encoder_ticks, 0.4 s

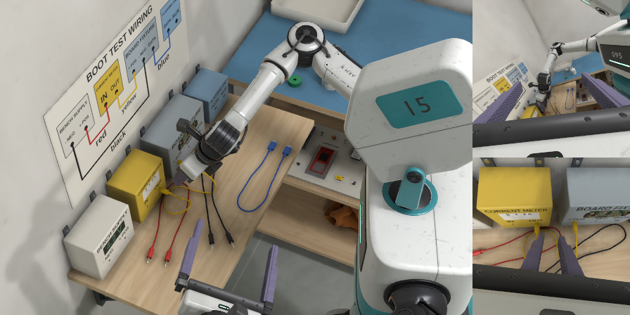R joints 108 41 -114 105 -111 77 98, 564 -250 82, 45 -25 -86, -49 -87 -1, 30. L joints 48 42 0 107 -49 84 -48, 379 145 402, -5 -100 -7, -95 7 -32, 128. Torso joints 336. Camera 279 835 1427, 9 -65 -75, -99 -12 -1
3278,2510,749,3243,784,2920,3159,30,2590,2521,2052,3268,1492,3002,1504,128,336

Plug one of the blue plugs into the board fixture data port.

3302,2539,736,3284,832,3013,3325,30,2592,2521,2051,3268,1492,3002,1505,128,335
